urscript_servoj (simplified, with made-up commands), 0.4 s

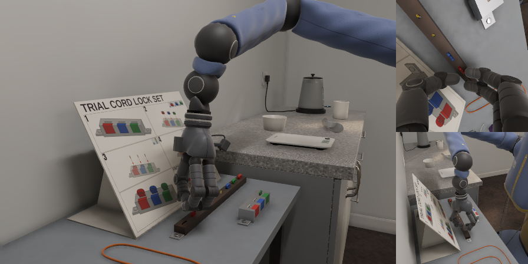R joints 111 -4 -103 107 -60 15 46, 531 313 37, -5 17 -98, -92 37 11, 8, tips 0 -16 159, 15 15 160, -15 15 160. Torso joints 515. Camera 47 806 334, 67 -72 -18, -73 -69 1
servoj([1.9416, -0.0715, -1.7934, 1.8595, -1.0438, 0.2591, 0.8008])
rq_move(242)
set_thumb([0.000, -0.016, 0.159])
set_index([0.015, 0.015, 0.160])
set_middle([-0.015, 0.015, 0.160])
set_torso([0.515])

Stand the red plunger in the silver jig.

servoj([1.9323, -0.0742, -1.8000, 1.8581, -1.0411, 0.2491, 0.7988])
set_thumb([0.000, -0.016, 0.158])
set_index([0.015, 0.015, 0.161])
set_middle([-0.015, 0.014, 0.161])
